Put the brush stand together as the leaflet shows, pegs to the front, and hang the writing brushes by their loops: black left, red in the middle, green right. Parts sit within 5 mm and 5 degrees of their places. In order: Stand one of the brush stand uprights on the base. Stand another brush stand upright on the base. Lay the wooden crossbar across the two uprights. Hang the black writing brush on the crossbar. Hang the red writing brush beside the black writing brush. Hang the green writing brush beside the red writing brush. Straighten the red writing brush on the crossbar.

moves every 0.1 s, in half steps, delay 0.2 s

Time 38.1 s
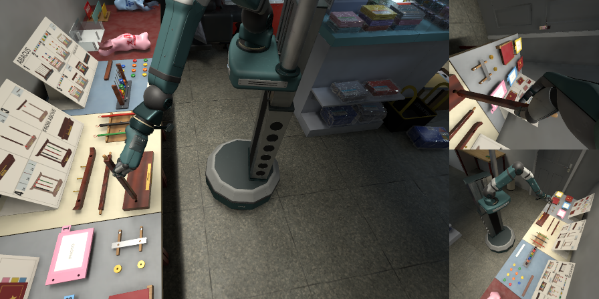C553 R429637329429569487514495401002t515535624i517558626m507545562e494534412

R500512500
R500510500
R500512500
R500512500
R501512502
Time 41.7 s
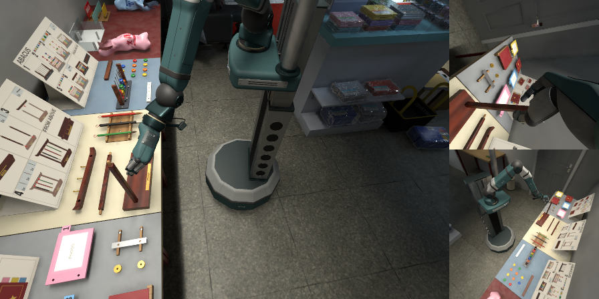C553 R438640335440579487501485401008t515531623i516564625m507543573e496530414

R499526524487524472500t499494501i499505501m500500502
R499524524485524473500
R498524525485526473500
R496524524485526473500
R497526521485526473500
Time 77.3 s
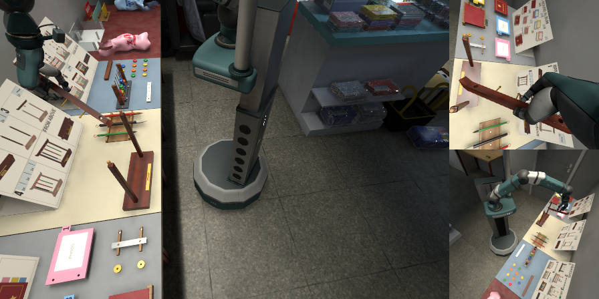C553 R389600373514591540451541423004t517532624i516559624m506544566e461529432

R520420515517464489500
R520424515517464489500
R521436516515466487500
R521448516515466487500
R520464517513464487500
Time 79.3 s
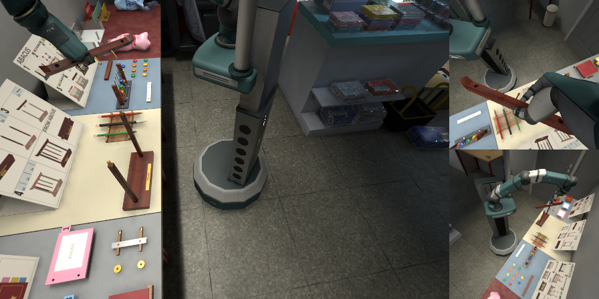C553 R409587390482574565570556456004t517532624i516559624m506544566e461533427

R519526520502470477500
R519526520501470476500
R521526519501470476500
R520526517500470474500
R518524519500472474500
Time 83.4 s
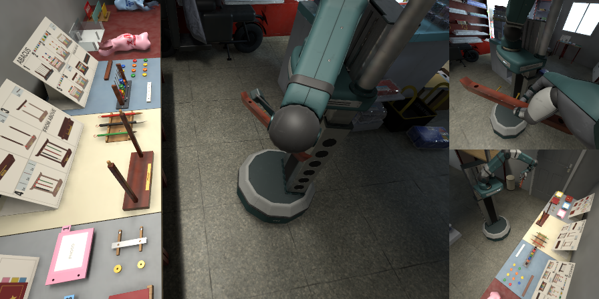C553 R538606345472586542584501554004t517532624i516559624m506544566e563534382

B555503555
R499500498 B562503560
B567504563
B570504566
B571504568
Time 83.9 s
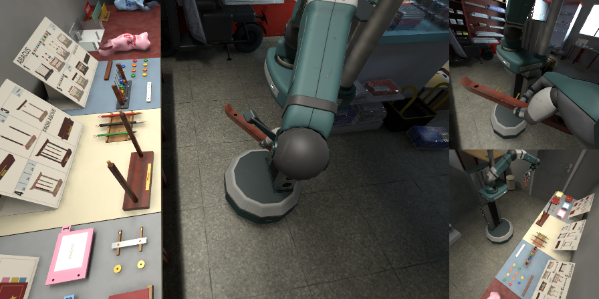C553 R530606332464586536572501569004t517532624i516559624m506544566e548534374

B569504566
B567504564
B562504559
B555503552
B546502543
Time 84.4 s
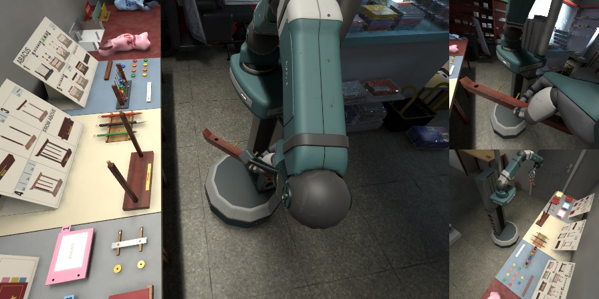C553 R523606314457586527554500584004t517532624i516559624m506544566e531534359

B537502533
B526501524
R500498503 B514501512
hold
hold
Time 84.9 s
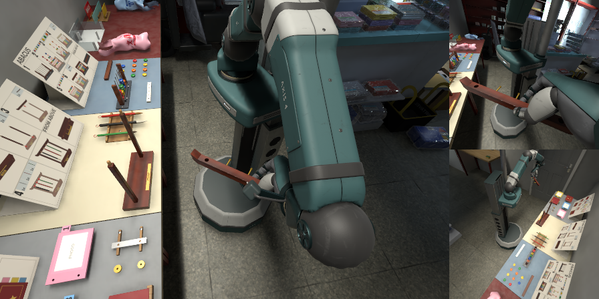C553 R521606305454586522544500590004t517532624i516559624m506544566e524534351

R501500502
hold
hold
hold
hold
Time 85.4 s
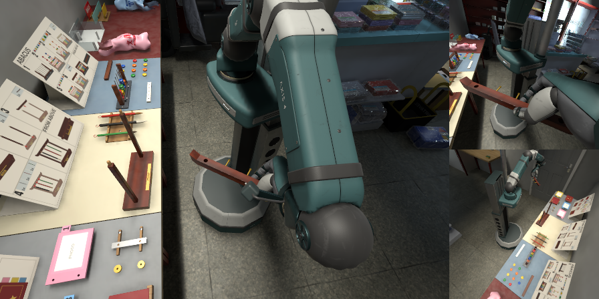C553 R521606306454586522544500590004t517532624i516559624m506544566e523534351

R476500499500506500500 B500500500
R449502498500514500500
R416502499500520500500
R398504502500526500500
R391504507501528502500
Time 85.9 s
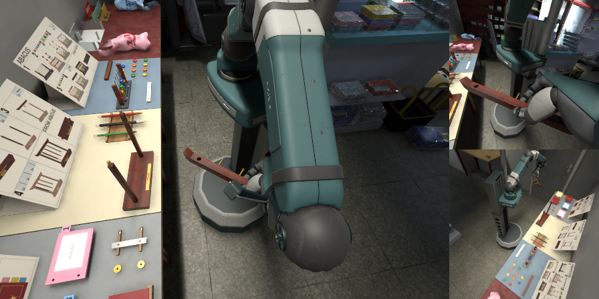C553 R512606306456586526552500586004t517532624i516559624m506544566e518534350

R391504513501528502500
R390504518501528502500
R393504524500528500500
R393504531501528502500
R396504534501530502500
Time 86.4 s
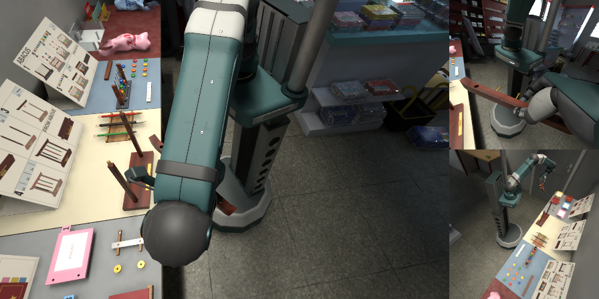C553 R483608310465586537572500570004t517532624i516559624m506544566e500535351

R398504540500530503500
R401504543498528501500
R404502551500528500500
R405504555501528502500
R409504560501528502500
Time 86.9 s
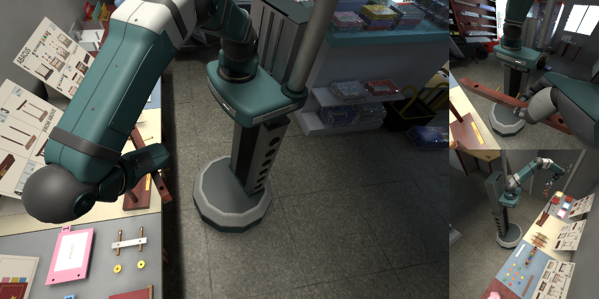C553 R456609321475586545587500549004t517532624i516559624m506544566e483536357

R412504563501528502500
R414504569501528502500
R420506572501528502500
R430518569501526502500
R445532559501520502500
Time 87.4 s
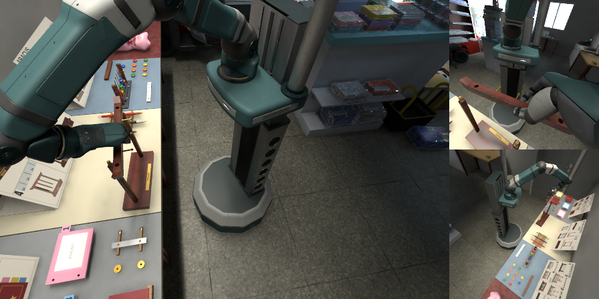C553 R433610339487585550597500524004t517532624i516559624m506544566e468537366

R470544536500512500500
R489544515500506500500
R500528500
hold
R502500499500500500500
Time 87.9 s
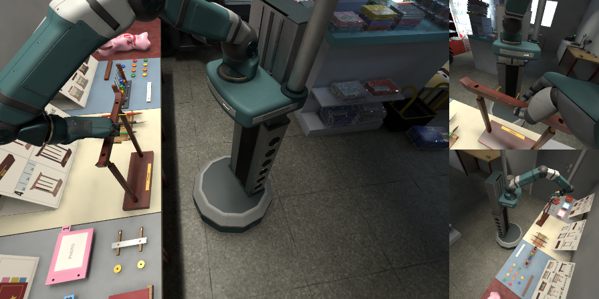C553 R425619348493585552599500514004t517532624i516559624m506544566e461541369

hold
R500500500
R499504498
R499508498
R500512500
R500512500
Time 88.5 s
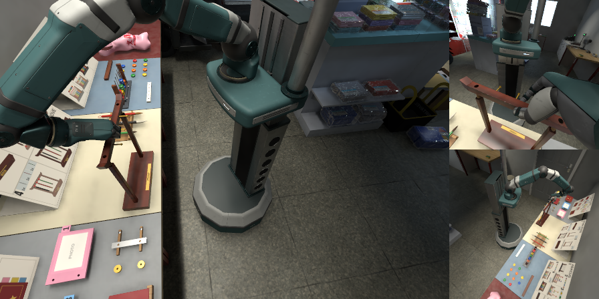C553 R425620348493585552599500514004t517532624i516559624m506544566e461542369

R500512500
R500512500
R500512500
R500512500
R500512500
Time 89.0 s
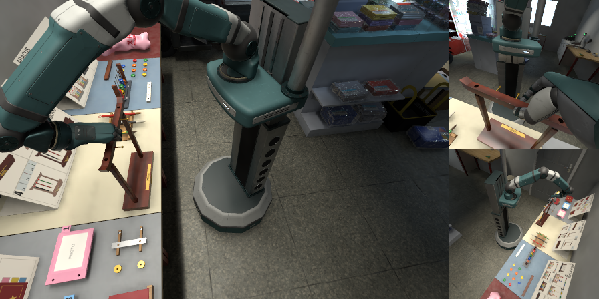C553 R425623348493585552599500514004t517532624i516559624m506544566e460543368

R500508500
R500504500
R500500500
hold
hold
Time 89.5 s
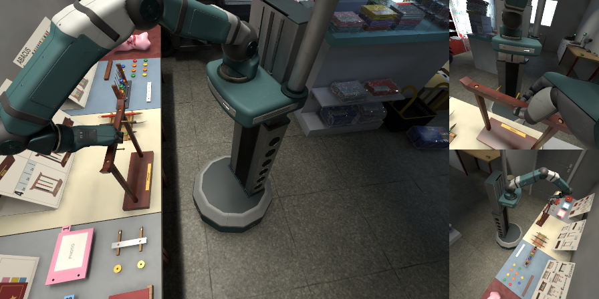C553 R425625348493585552599500514004t517532624i516559624m506544566e460544368

hold
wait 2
Rt498493500i500504499
Rt496488500i499507500
Rt496487499i499507499
Rt498492500i499507500
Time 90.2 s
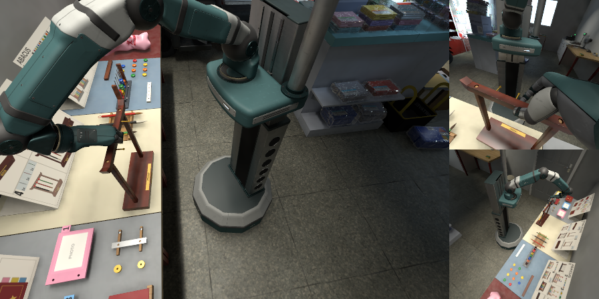C553 R425625348493585552599500514008t517529624i516560624m506544566e460544368

Rt501501501i502506501
Rt501505501i503503502
Ri504501501
Ri504499500
Ri503499500
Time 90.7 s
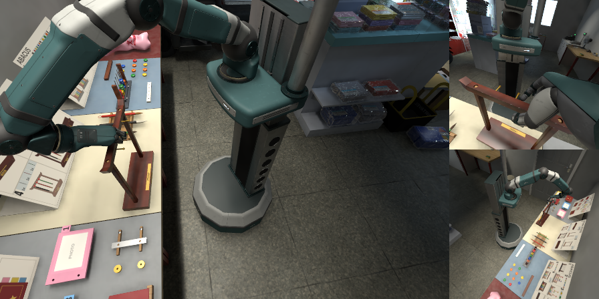C553 R425625348493585552599500514018t515523624i518570625m506544566e460544368

hold
hold
R500488497500498500500
R502474493
R502462490500498500500
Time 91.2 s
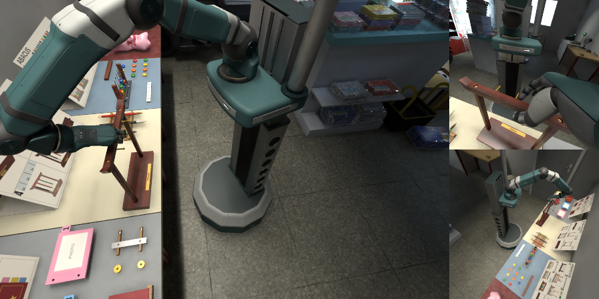C553 R425624348493585552599500514016t515525624i521569625m506544566e460543368

R501460489500498500500
R501462489
R501468492502498499500
R502480496
hold
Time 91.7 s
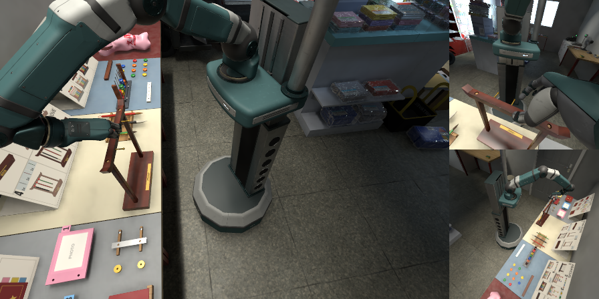C553 R425615345492585552599500516016t515525624i521569625m506544566e462541368

R500500500
hold
R500500500t500503500i495500500m500500508
R505490496501504507500i494500500
R511478491504508515500i495499500
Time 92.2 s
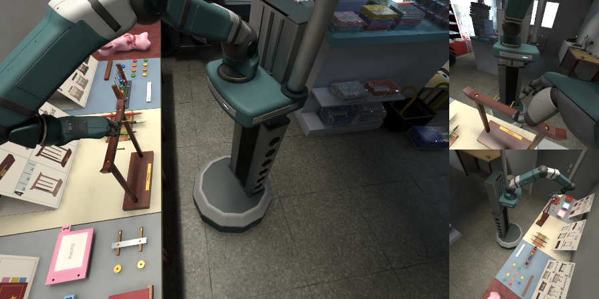C553 R426614345492585552599499516016t515525624i520569625m506543568e462541368

R518466485508514522500i498497500
R523458481509518526500t500503499
R525454480507522530500t501512497i501490497m500500498
R526452481507524530500t501503499i501496499m499500500
R524452482507524530500t501507498i502492498m500500498
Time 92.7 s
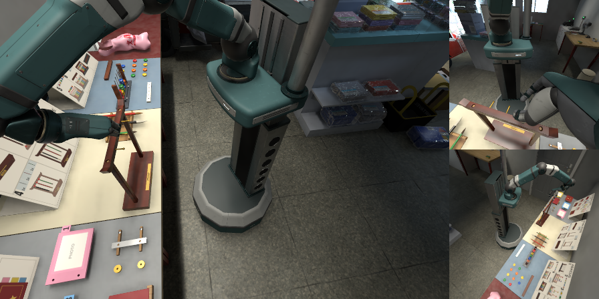C553 R430605341483579559598518504007t515532623i515564624m506544573e468534369

R524452482506524529500t500496501i500503501m500500501
R524452482505526527500t500502500i500498500m500500499
R523452484505526527500t499493502i498506502m500500502
R523450484503528526500
R523452484502528527500i499504501
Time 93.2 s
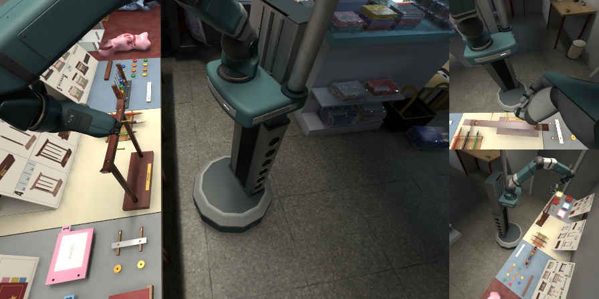C553 R436593336478571567589543484004t516534623i516562624m506543573e476526371

R523452484500530526500
R521452485500530526500
R521452485499530524500t500499500
R523452486498530523500
R523452486498532523500
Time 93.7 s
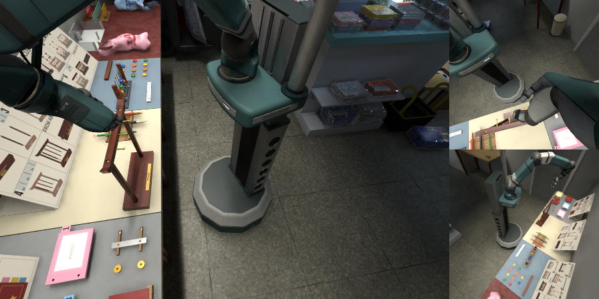C553 R443580332481565573570562463011t515528624i515566625m506543574e482520374

R523452486497534521500
R523452486498534520500
R524452488497532518500
R522452489494532518500
R522450489494534518500
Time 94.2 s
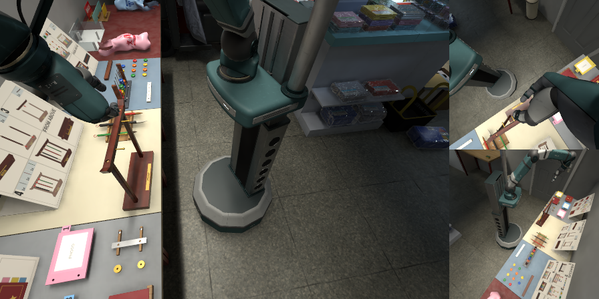C553 R449568328490564576544572445012t515528624i515566625m506543574e488516377

R522450489494536518500
R522452489493534516500
R522452492492534515500
R522452492493536514500
R522452492492536512500
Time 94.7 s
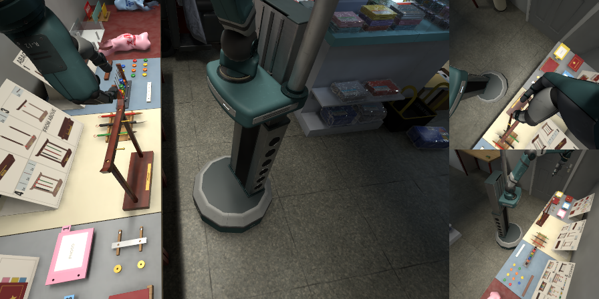C553 R456555325503568573514572432012t515528624i515566625m506543574e492512382

R524452491492536512500
R523452494489536512500
R525450495489536512500
R525450495489536509500
R523450494489536509500
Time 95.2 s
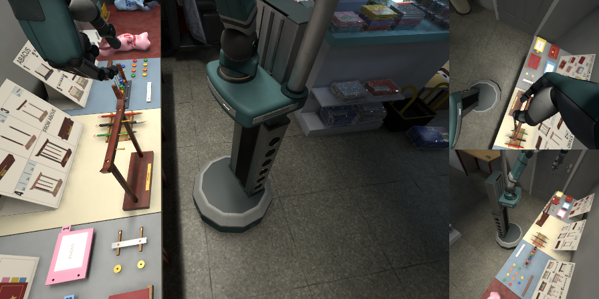C553 R463543323518575564483566427012t515528624i515566625m506544574e496509386

R523452494488534507500
R523454496489532506500
R517464499491528505500
R512474498493520504500
R507486499496510501500
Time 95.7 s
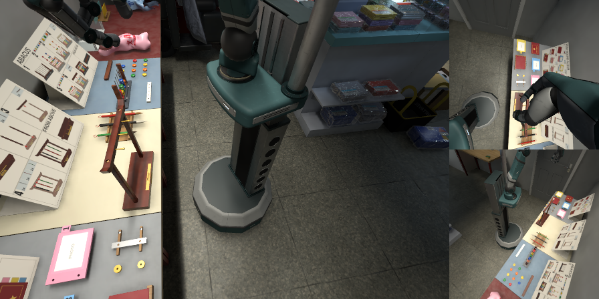C553 R469531321530582549458557430012t515528624i515566625m506544574e500507391

hold
R500500500
hold
hold
hold
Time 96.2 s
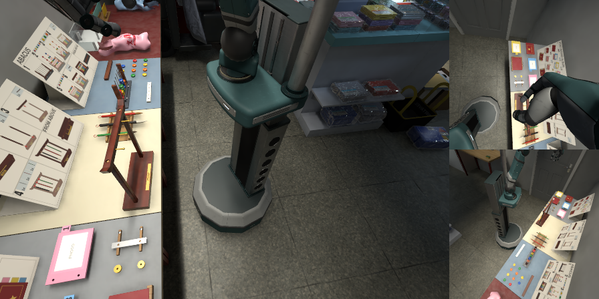C553 R470530320531583546454556431012t515528624i515566625m506544574e501506391

R500502500
R500508500e500508500
R500518500e500518500
R500528500e500530500
R500536500e500538500
R500544500e501542502
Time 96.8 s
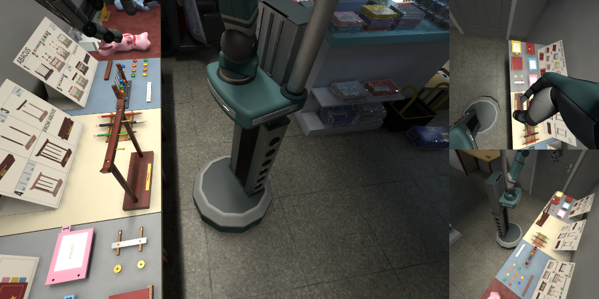C553 R470533320531583546454556431012t515528624i515566625m506544574e501509391

R500552500e501542504
R501550502e501542504
R500548503e501544502
R498544501e500544500
R500544500e500544500
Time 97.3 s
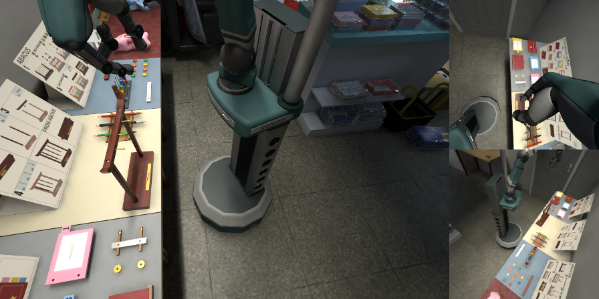C553 R470546321531583546454556431012t515528624i515566625m506544574e501520392

R500546500e500544500
R500546500e500544500
R500542500e499544498
R500544500e500544500
R500542500e500544500
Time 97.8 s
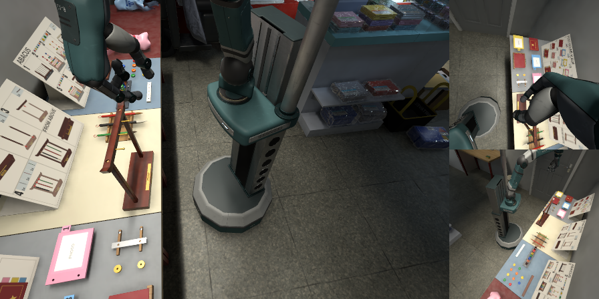C553 R470557320531583546454556431012t515528624i515566625m506544574e501531392

R500540500e499544498
R500542500e500544500
R500544500e500544500
R498544501e500544500
R498544501e500544500
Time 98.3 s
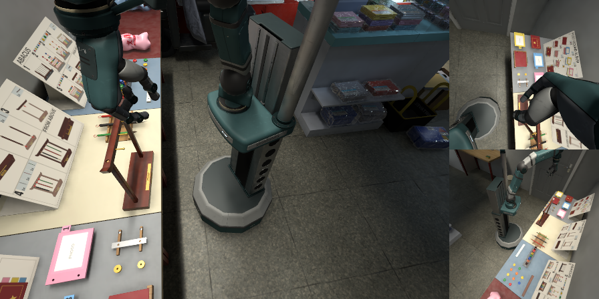C553 R470569320531583546454556431012t515528624i515566625m506544574e501543392

R500544500e500544500
R500542500e500544500
R501544502e500544500
R500544500e500544500
R500542500e500544500
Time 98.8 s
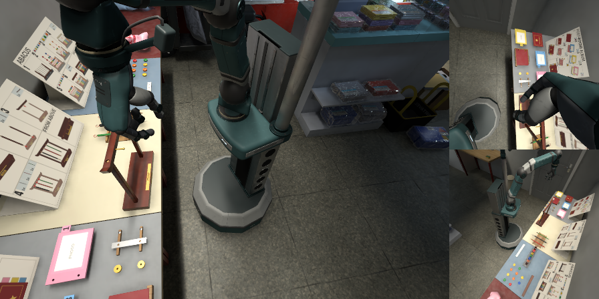C553 R470580320531583546454556431012t515528624i515566625m506544574e501554392

R500542500e499544498
R500544500e500544500
R500540500e499544498
R500534500e497546497
R498524501e498540494
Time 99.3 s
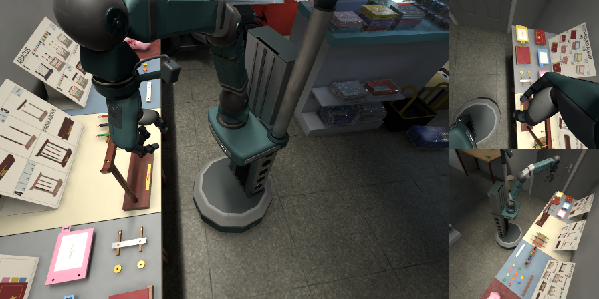C553 R470591320531583546454556431012t515528624i515566625m506544574e501565392

R498516501e497524497
hold
hold
hold
hold
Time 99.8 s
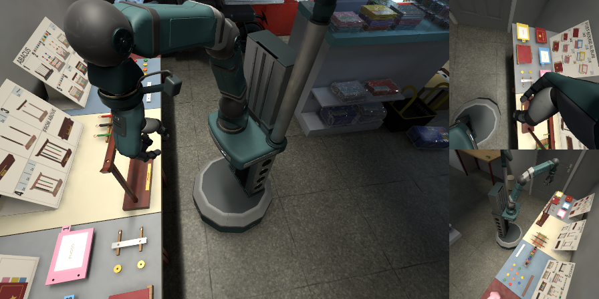C553 R470594320531583546454556431012t515528624i515566625m506544574e500571391

B500500499
B500500495
R500500500 B500500488
B500500479
B500500471
R498500501 B500500464
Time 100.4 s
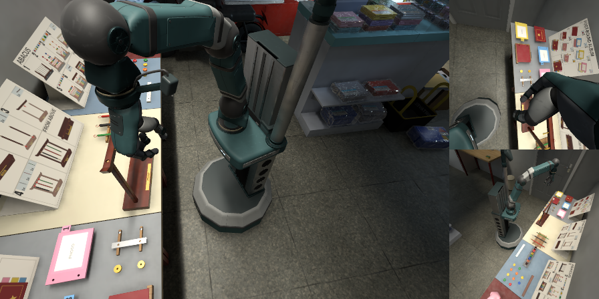C553 R467594322533583545452556432012t515528624i515566625m506544574e499571392

B500500458
B500500451
B500500444
B500500438
R498500501 B500500433
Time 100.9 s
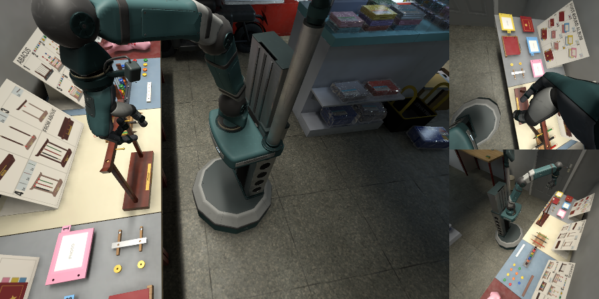C553 R451594333540583540442556441012t515528624i515566625m506544574e494571397

B500500429
R498500501500502500500 B500500424
B500500420
B500500417
R501500502 B500500414
